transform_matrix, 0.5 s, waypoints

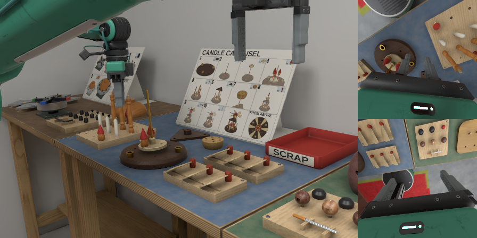R 498 -456 303, 0 0 -100, 0 -100 0, 110. L 528 108 148, -3 -1 -100, 60 80 -3, 34. Base. Camera -12 -865 362, 59 77 -24, 78 -62 -6
right matrix: 1.000 0.000 -0.002 0.498 0.000 -1.000 0.002 -0.456 -0.002 -0.002 -1.000 0.303; gripper: 0.110
left matrix: -0.796 0.604 -0.031 0.528 0.605 0.796 -0.015 0.108 0.016 -0.030 -0.999 0.148; gripper: 0.034
base: 0.000 0.000 0.000

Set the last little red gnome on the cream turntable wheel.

right matrix: 1.000 0.000 0.000 0.499 0.000 -1.000 0.000 -0.456 0.000 0.000 -1.000 0.304
left matrix: 0.068 0.998 -0.012 0.500 0.997 -0.068 0.034 0.143 0.033 -0.015 -0.999 0.136
